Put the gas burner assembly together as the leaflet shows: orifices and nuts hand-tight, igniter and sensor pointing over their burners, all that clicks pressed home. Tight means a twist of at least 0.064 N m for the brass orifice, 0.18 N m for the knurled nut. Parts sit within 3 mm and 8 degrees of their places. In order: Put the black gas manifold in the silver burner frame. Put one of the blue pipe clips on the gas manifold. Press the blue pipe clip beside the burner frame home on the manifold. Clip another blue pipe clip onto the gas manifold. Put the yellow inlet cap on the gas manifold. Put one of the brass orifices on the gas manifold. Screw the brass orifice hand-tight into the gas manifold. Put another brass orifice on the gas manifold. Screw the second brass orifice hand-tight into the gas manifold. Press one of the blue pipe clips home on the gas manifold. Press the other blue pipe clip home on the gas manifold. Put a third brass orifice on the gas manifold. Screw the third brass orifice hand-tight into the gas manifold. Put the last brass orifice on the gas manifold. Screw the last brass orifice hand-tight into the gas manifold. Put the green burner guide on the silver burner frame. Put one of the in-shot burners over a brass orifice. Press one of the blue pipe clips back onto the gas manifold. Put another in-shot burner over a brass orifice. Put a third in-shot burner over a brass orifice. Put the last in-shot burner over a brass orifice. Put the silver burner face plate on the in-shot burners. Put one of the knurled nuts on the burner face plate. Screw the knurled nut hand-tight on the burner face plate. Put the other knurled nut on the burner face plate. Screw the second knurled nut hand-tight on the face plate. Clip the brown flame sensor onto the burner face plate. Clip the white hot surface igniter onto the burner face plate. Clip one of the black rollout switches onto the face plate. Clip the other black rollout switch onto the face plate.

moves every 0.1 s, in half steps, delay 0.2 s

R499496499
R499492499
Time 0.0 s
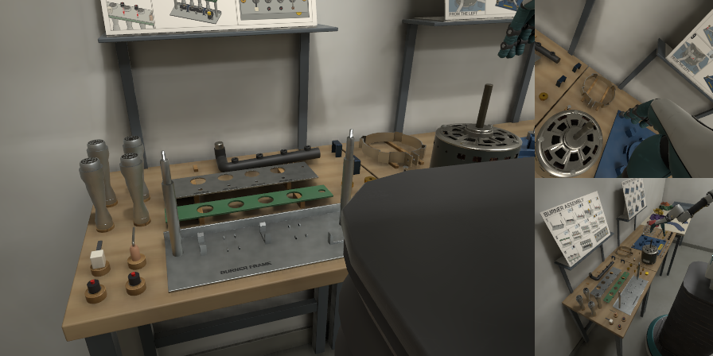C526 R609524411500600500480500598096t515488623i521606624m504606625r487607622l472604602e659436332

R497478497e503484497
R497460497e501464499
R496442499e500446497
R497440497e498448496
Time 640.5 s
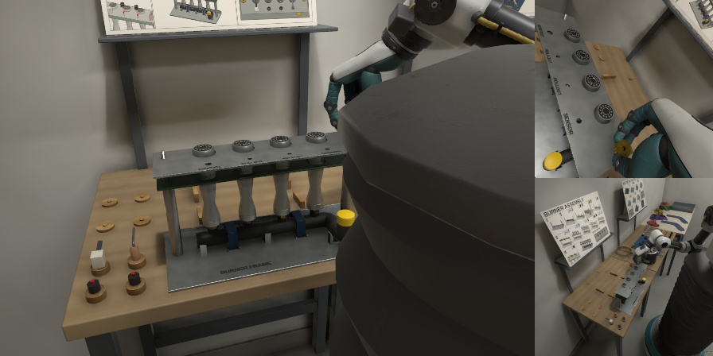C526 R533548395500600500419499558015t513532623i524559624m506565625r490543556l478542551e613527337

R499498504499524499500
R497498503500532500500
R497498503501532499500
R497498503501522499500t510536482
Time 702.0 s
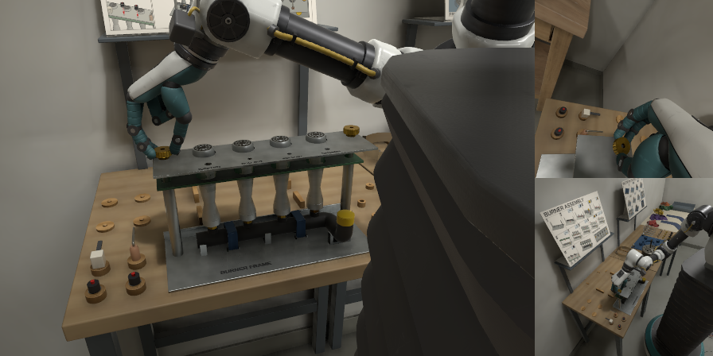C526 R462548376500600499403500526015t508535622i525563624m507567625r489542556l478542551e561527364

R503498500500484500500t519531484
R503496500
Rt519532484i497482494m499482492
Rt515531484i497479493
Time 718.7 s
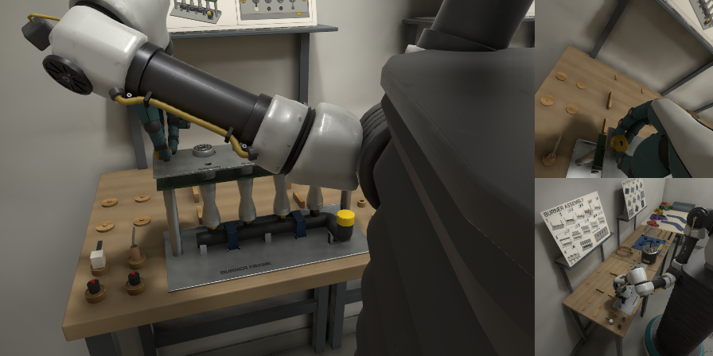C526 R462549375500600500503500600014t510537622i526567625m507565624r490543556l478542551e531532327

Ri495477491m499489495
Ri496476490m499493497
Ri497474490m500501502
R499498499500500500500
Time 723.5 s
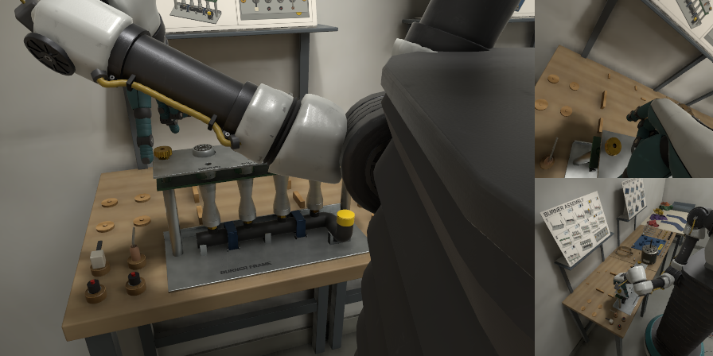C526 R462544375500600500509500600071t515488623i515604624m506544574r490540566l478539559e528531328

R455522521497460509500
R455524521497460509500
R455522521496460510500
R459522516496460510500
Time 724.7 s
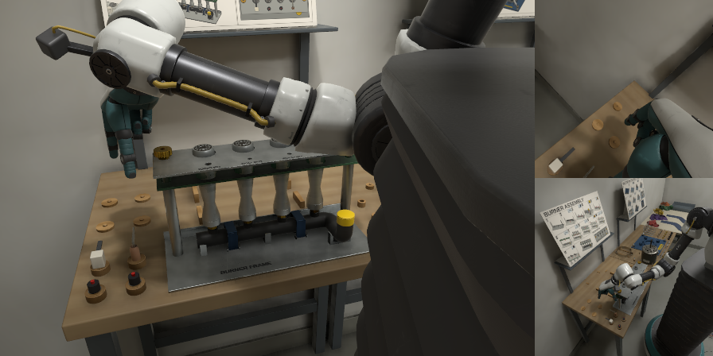C526 R442556384490599488443504582060t515495625i515596627m506544574r491540566l478539559e535531347

R482508505493458504500t500501498i500503497m500500502
R483506503492460506500t500506499
R486506503492460506500t500502499i500494499
R487508502492460503500t500509500i500492500m500500499r500500499l501500499
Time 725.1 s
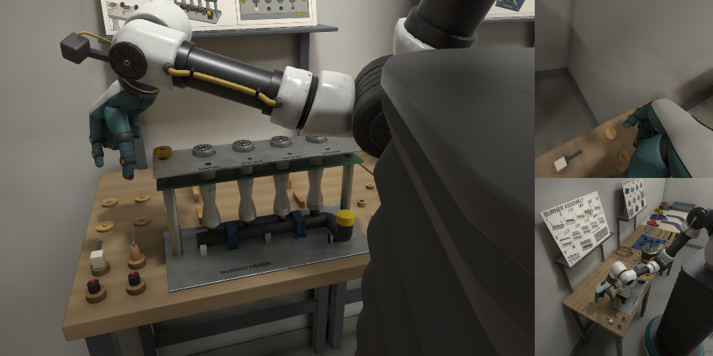C526 R437559386491598481422505563048t515503625i515590626m506543574r490540566l479539560e536529357

R492508500492460503500t500503500i500496500m501500500r500500501l501500500
R493510499492460503500t500509500i500495500m500500501r500500501
R496512496490460502500t500503500i500495500m500500501
R497512492492460500500t500508500i500490500
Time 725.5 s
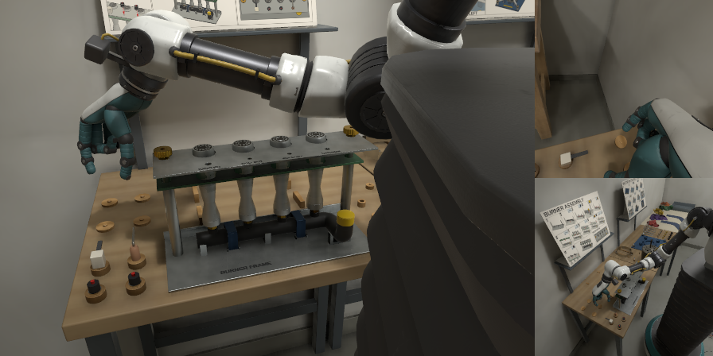C526 R435561386495596474408506539037t515511625i515583625m506543574r490540566l479539559e535525365

R500512489492460500500t500503500i500495500m500500499r500500499
R505516486490460499500t501517497i501483497m500500497r500500497l500500498
R509520481489458500500t500503500i500496500m500500499r500500499l499500500
R514526477487460499500t500502500m500500501r500500501
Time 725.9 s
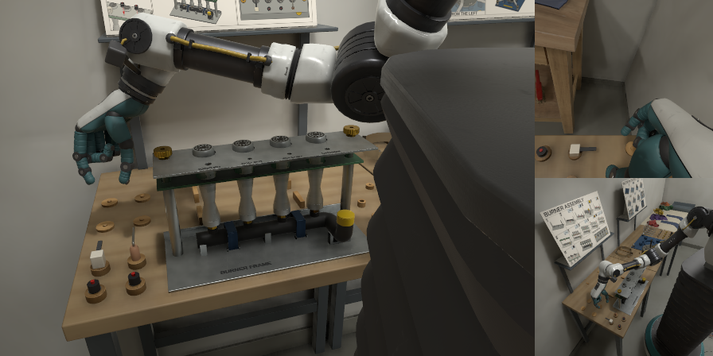C526 R434563385501595468402507516028t515517625i515576626m506543575r490540567l479539560e532521369

R519530471489460497500t500509498i501491498m500501500r499500500l500500499
R523534467487460496500t500499500i500501500m500500501r500500501l501500500
R530540460489460495500
R533544457487462493500
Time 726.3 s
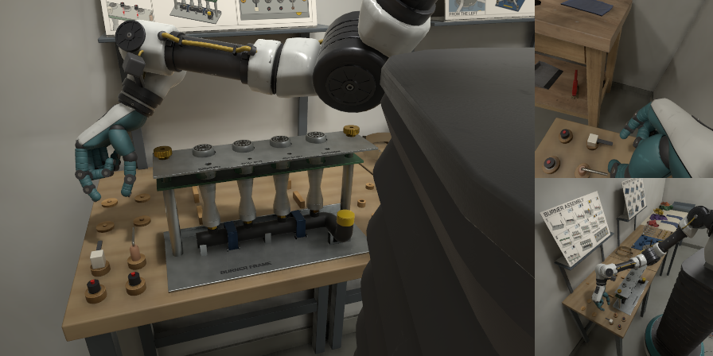C526 R436568382511592463401507488018t515523624i515570625m506543574r490540566l478539559e527518371

R534544455487466493500t500498501
R532540461490474493500
R521526473494484497500
hold
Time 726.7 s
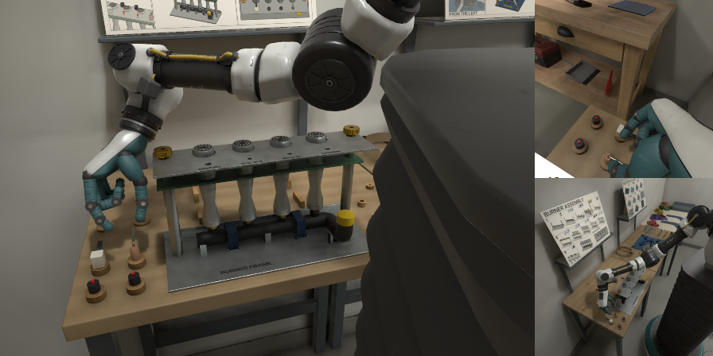C526 R443578373527588460409509460019t515522624i516570625m506543574r490540566l479539559e520517368

R503496497500498500500
hold
hold
R495494520
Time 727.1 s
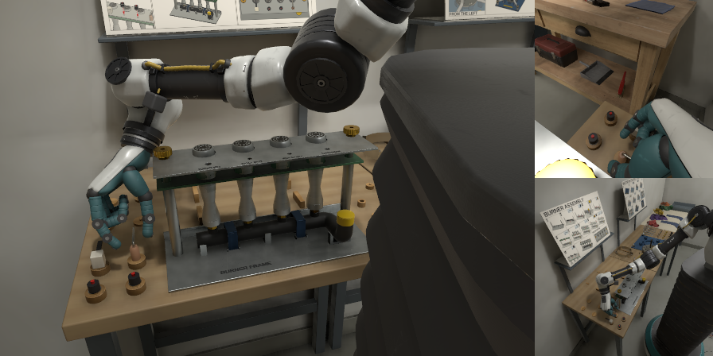C526 R446581370531586459412509453019t515523625i516570625m506543574r490540566l479539559e518517366

R491486544500502500500
R500460561
R517440560
R528432549
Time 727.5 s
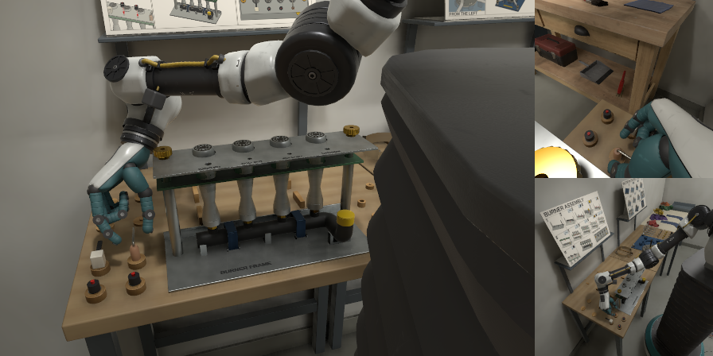C526 R445581374531586459412509453019t515523625i516570625m506543574r490540566l479539559e515514367

R530440535
R522462515
R509482503
hold
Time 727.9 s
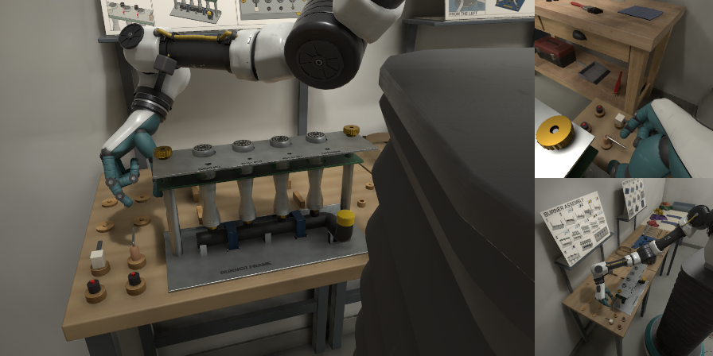C526 R449570384530586459412509454019t515523625i516570625m506543574r490540566l479539559e521512375

hold
hold
B500499504
B501496518
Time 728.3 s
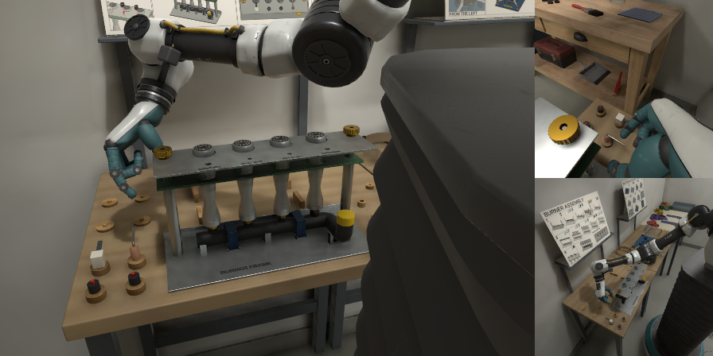C526 R449568385531586459412509454019t515523625i516570625m506543574r490540566l479539559e522512377

B502492536
B503489552
B503487560
B503486561
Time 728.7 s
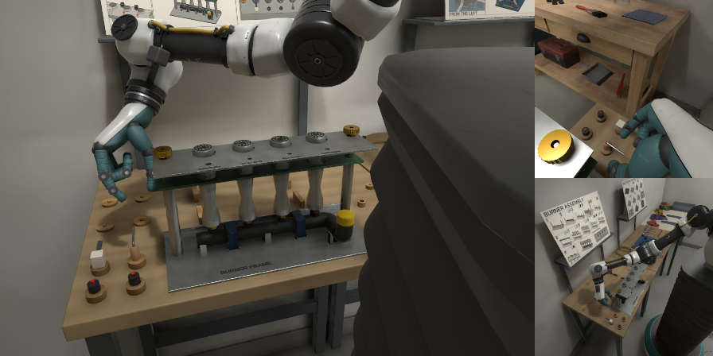C526 R445568381532586461414509449019t515523625i516570625m506543574r490540566l479539559e517512377

B503488554
B502492540
B501496522
hold
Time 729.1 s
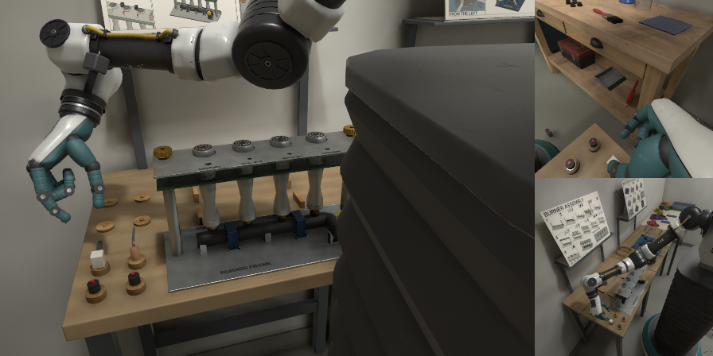C526 R428568367539586466424509435019t515523625i516570625m506543574r490540566l479539559e501512375

hold
hold
hold
hold
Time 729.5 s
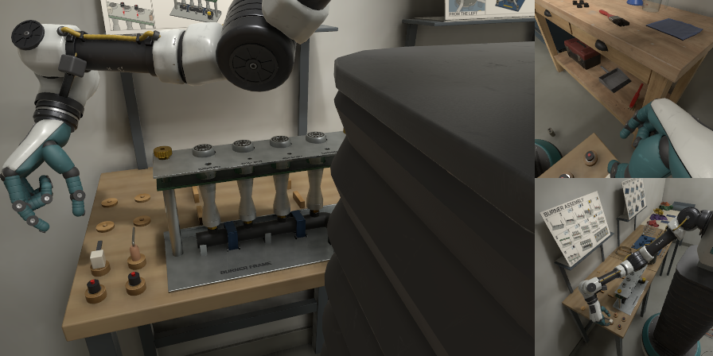C526 R425568363540586468427509432019t515523625i516570625m506543574r490540566l479539559e498512374

hold
hold
hold
R527508506496498502500
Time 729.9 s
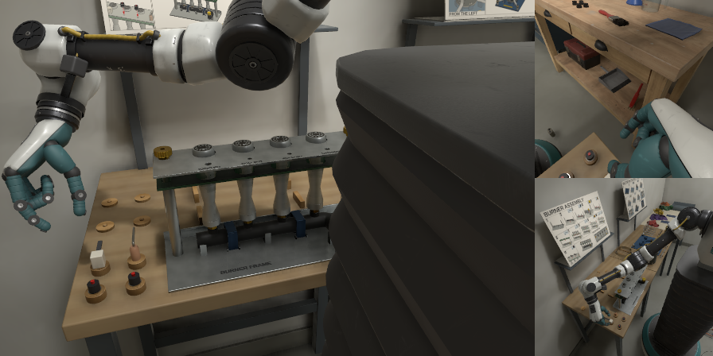C526 R425568363540586468427509433019t515523625i516570625m506543574r490540566l479539559e497512374

R553522517493496504500
R577540532490496504500
R581544536490496504500
R574546532490498502500
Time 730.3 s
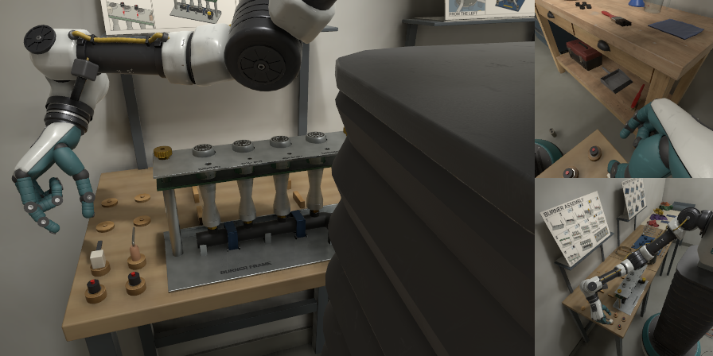C526 R429570365540586467428507431019t515523625i516570625m506543574r490540566l479539559e501513377

R557538524492498503500
R533522512
R513508504
hold
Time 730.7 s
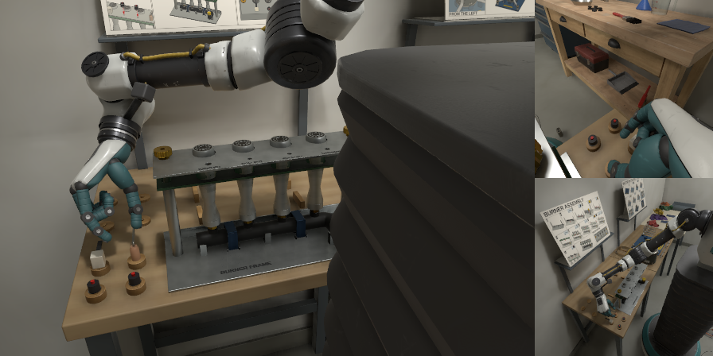C526 R443579371538584462429501430019t515523625i516570625m506543574r490540566l479539559e511514383

hold
hold
R503516497500504500500
R504534496500508500500
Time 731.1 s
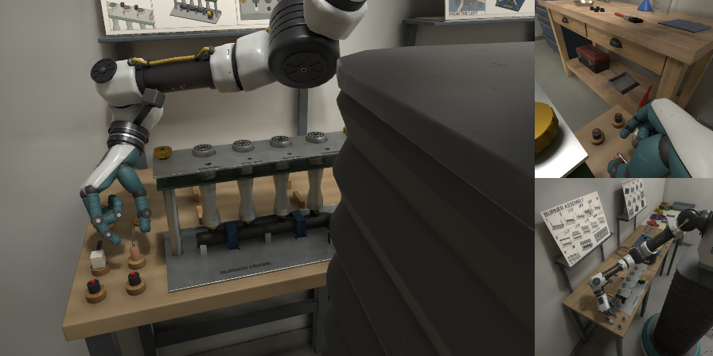C526 R445581372538584462429500430019t515523625i516570625m506543574r490540566l479539559e512514384

R504540496
R501530496500504500500
R500518497
R500510497
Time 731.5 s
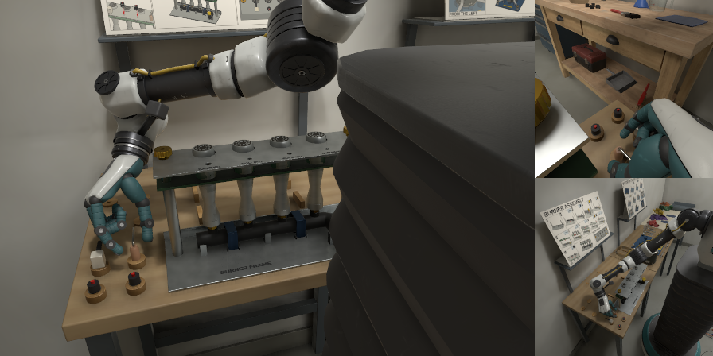C526 R445586371537584460427500432019t515523625i516570625m506543574r490540566l479539559e511515381

hold
hold
hold
hold
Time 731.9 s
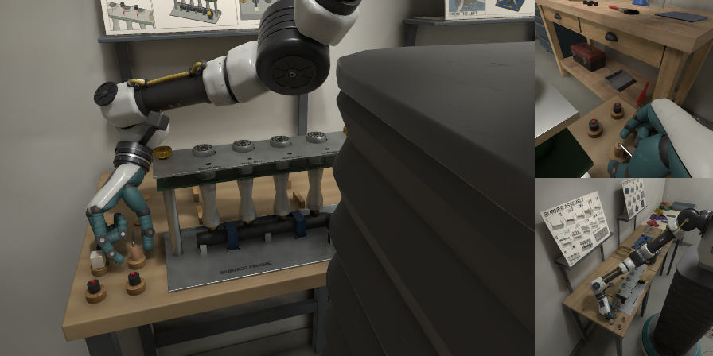C526 R445589371537584460426500433019t515523625i516570625m506543574r490540566l479539559e508515379

hold
Rt500504499i500498500
R503498500t500509498i500494499m500500498r500500498l500500499
Rt500505500i500496500m500501500r499500500l500500501
Ri500497501m500500501l500500501
Rt500501501i500498501m500500501r500500501
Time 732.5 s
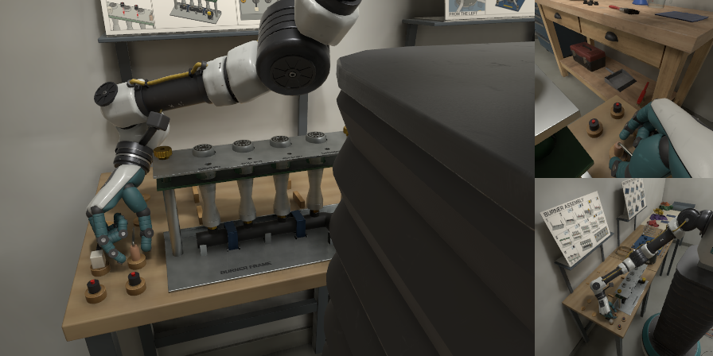C526 R445589371537584460426500433011t515528623i516567625m506543573r490540565l479539559e508515379

Rt500503500i500495500
Rt500504500i500493500
Rt500504500i500494500
Rt500504500i501494500
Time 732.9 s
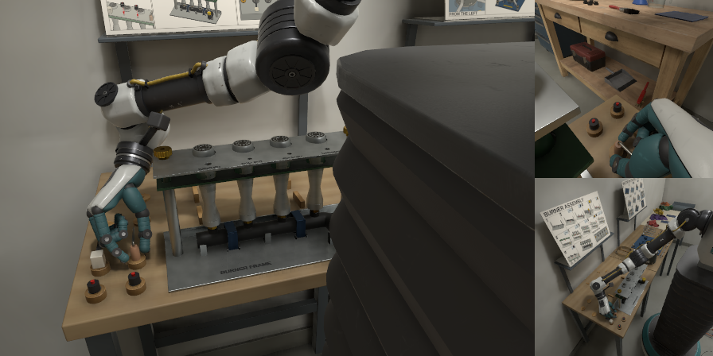C526 R445589371537584460426500433007t515531624i516563626m506543574r490540566l479539560e508515379

Rt500504500i501495500
Rt500504499i501494498r500500499l500500499
Rt500508497i501490496m500500497r500500497l500500498
Rt501513495i502486494l501500497
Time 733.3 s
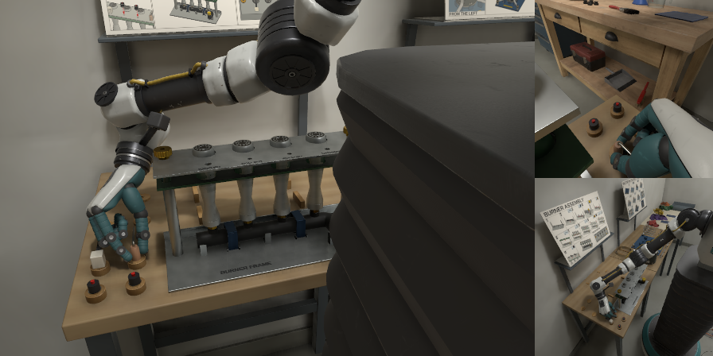C526 R445589371537584460426500433003t515533625i516559627m506543574r490540566l479539560e508515379

Ri502488495m500500497r500500497
Rt502514496i502488496m500500497r500500497l501501497
R503492497m500500497r500500497
R501472496i502487496m500500497r500500497l500500498
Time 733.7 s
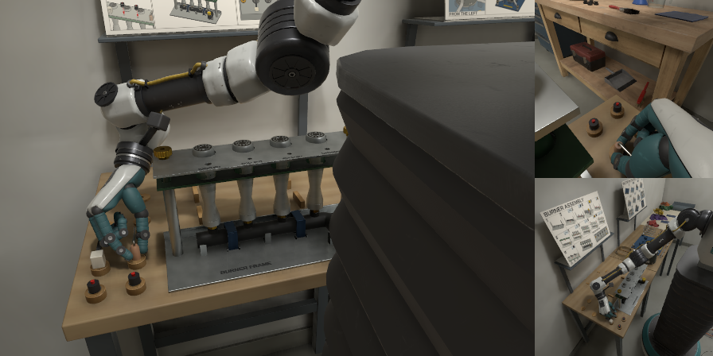C526 R445590371537584460426500433002t515533624i516557625m506544571r490540563l479539557e508515379

R501446493500498500500m500500497r500500497l500500498
R501418479500496500500
R503398459500492500500m500500497r500501498l500501498
R511390442500488500500
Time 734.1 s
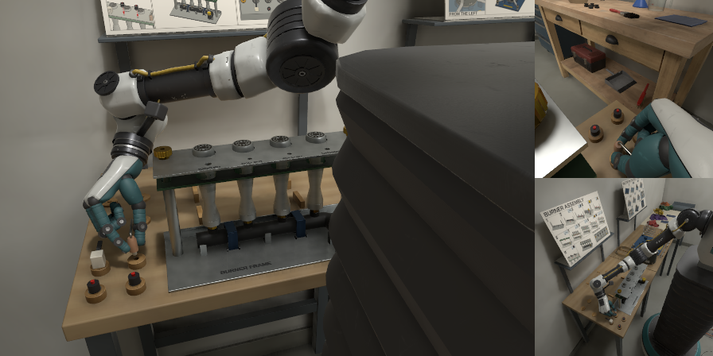C526 R445585371537584460426500432002t515534624i516557626m507544568r490540560l479540554e512515382

R523392433499482499500m500500497r500501498l500501498
R535396434499476499500
R551400441499472499500
R573408456499468499500m500501499r499502499l500501499
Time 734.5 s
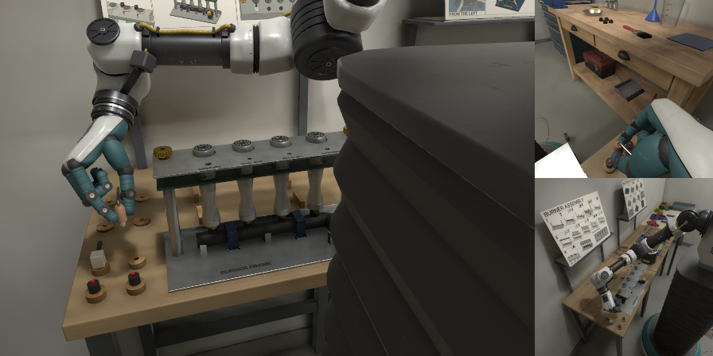C526 R447563360540584464433500426002t515534624i516557626m507544564r490541557l478541552e520512389

R588418471499468499500
R599432492499468499500
R601442505499468499500
R591456512499472499500
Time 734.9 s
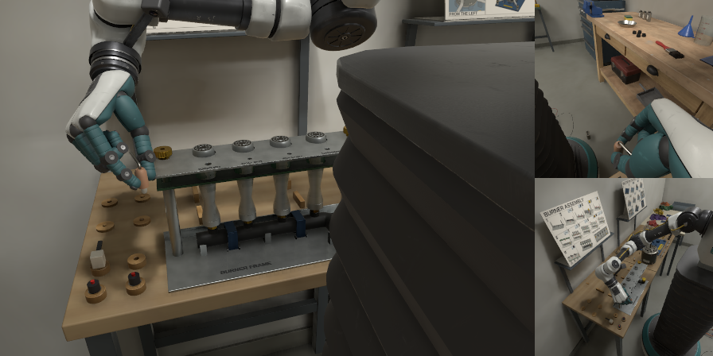C526 R462547353547584473450501413002t515534624i516557626m507545563r490543556l478542551e526504399

R572468514499478499500
R541482509
hold
R500496500499500501500
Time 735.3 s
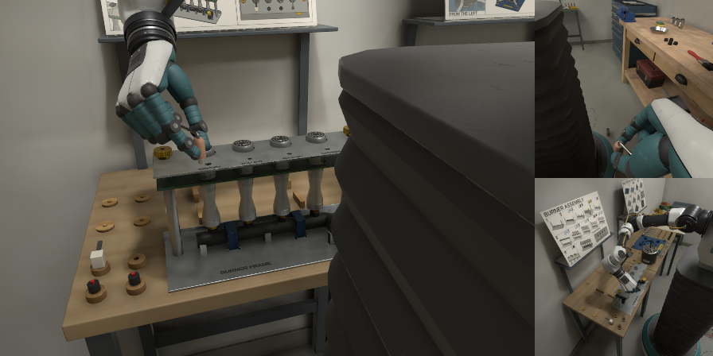C526 R477540355551584481465501406002t515534624i516557626m507545563r490543556l478542550e530477414

hold
R499498499500500500500
hold
hold
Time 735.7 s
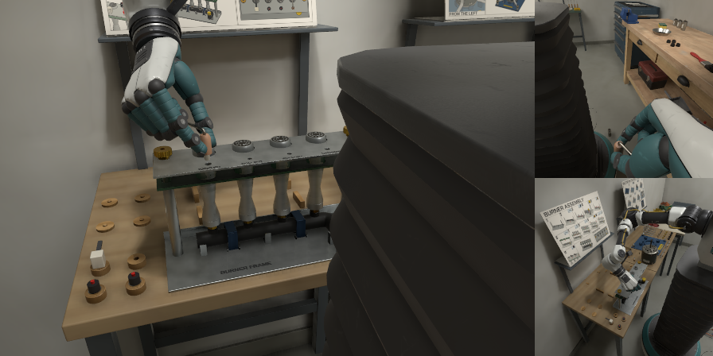C526 R479539356551584482466500406002t515534624i516557626m507545563r490543556l478542550e529470416

hold
hold
hold
R499498499
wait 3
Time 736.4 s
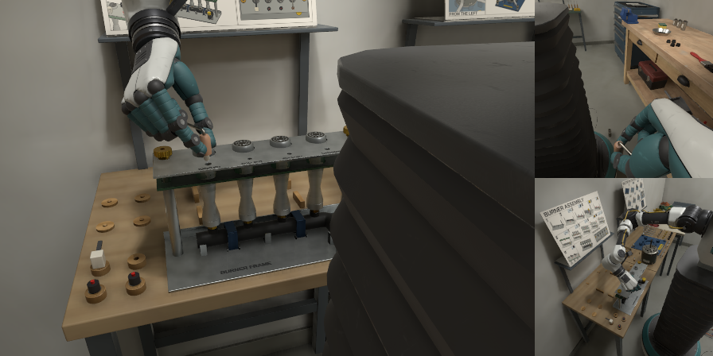C526 R479539356551584481466500406002t515534624i516557626m507545563r490543556l478542550e529471415

B500500497
B500500487
R500498497 B500500472
B500500457
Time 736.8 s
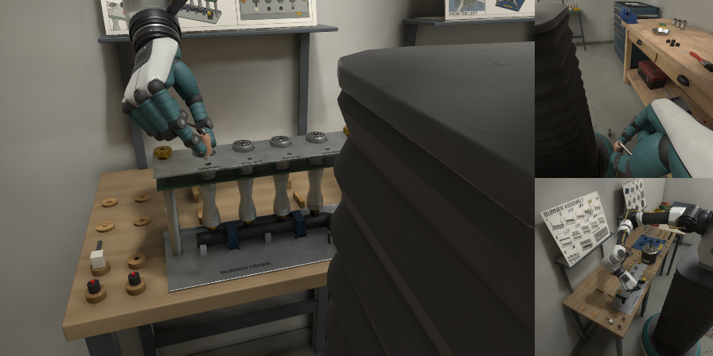C526 R479539356551584481465500406002t515534624i516557626m507545563r490543556l478542550e530472415

B500500445
B500500435
B500500428
B500500424
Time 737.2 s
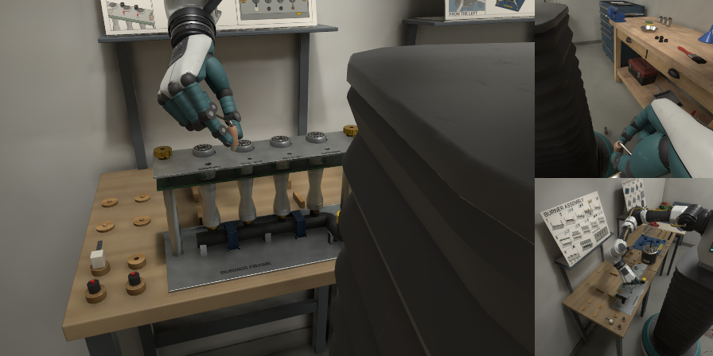C526 R489539365548584475453500412002t515534624i516557626m507545563r490543556l478542550e544472417

B500500424
B500500427
B500500434
B500500443
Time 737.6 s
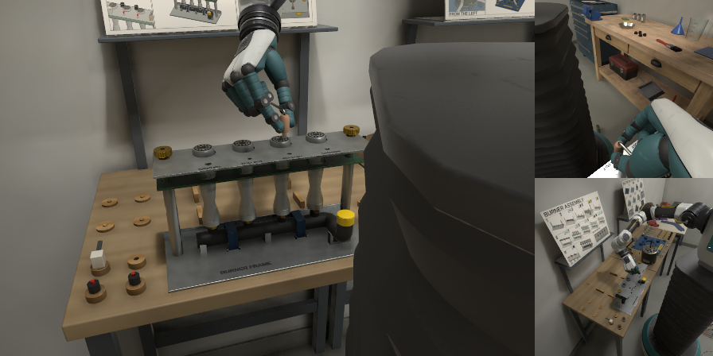C526 R506539377542584465435500424002t515534624i516557626m507545563r490543556l478542550e571472415

B500500455
B500500469
B500500484
hold
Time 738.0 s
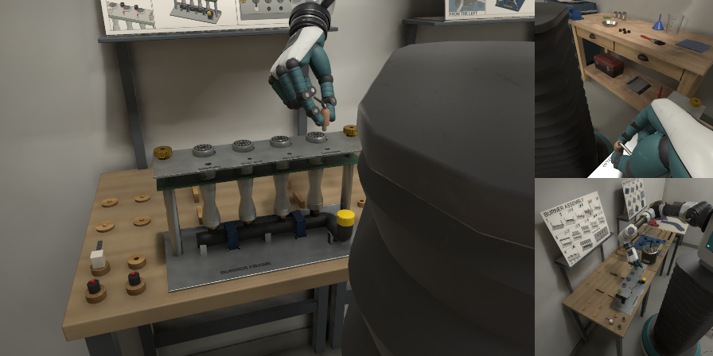C526 R520539382536584459424500435002t515534624i516557626m507545563r490543556l478542550e591472410

hold
R494516500500498500500 B500500500
R492532500
R491534497500498500500
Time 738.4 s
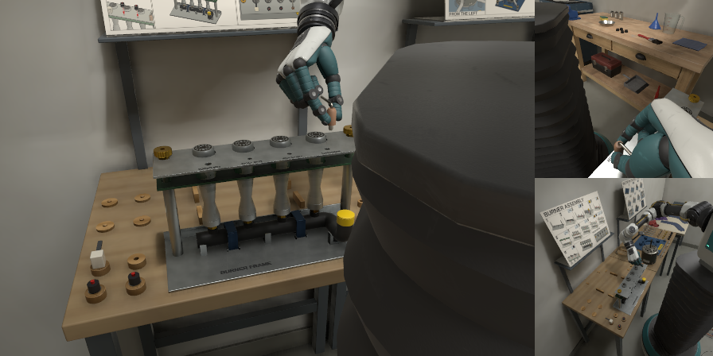C526 R521539383535584458423500436002t515534624i516557626m507545563r490543556l478542550e595472409

R497522497
hold
R499502499
hold
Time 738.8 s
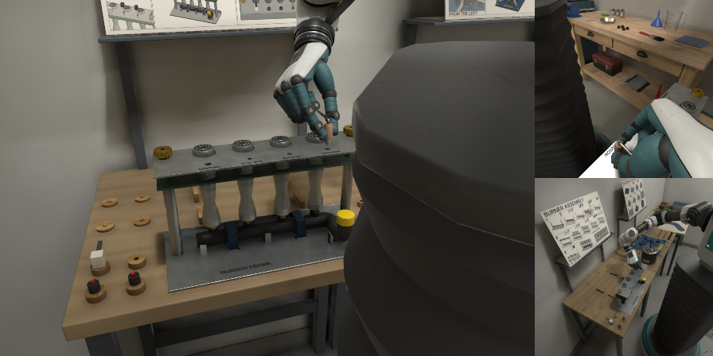C526 R521545383535584458424500435002t515534624i516557626m507545563r490543556l478542550e595486404

hold
hold
R498498496
R498502496499498501500
R498504496
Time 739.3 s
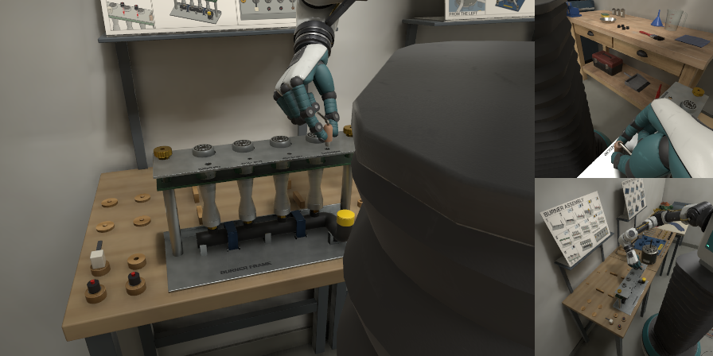C526 R521545383535584459424500435002t515534624i516557626m507545563r490543556l478542550e595487403

R500504497
R499502499
R499504499
hold
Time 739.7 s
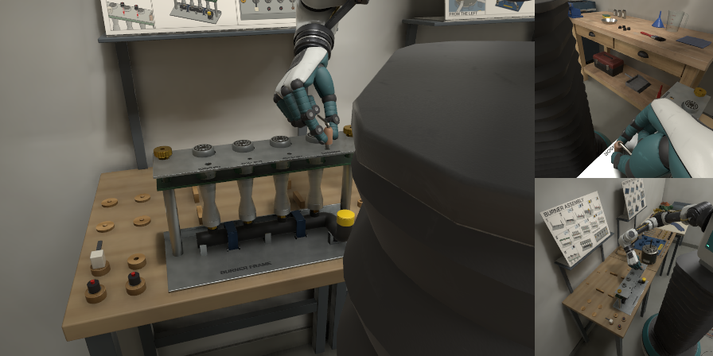C526 R521546383535584458425499434002t515534624i516557626m507545563r490543556l478542550e595488403

R499502499
R499502499
R499504499
R499504499
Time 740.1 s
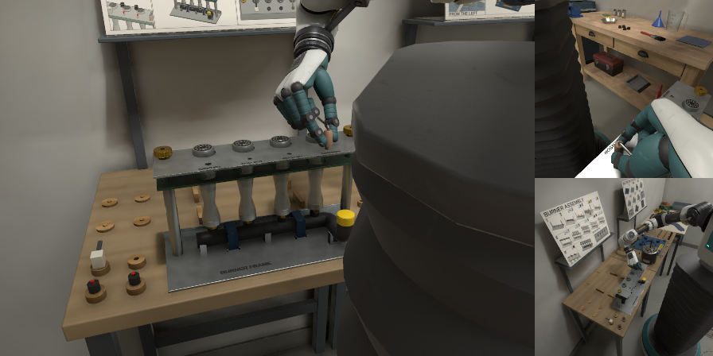C526 R521547383535584458425499434002t515534624i516557626m507545563r490543556l478542550e595490402

R499504499
R498502496
R498502496
R500502497
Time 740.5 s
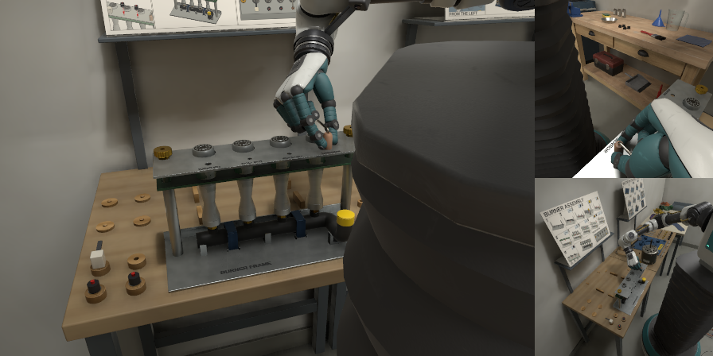C526 R521548383535584458425499434002t516534624i516557626m507545563r490543556l478542550e595491401

R499502499
hold
hold
R499498499
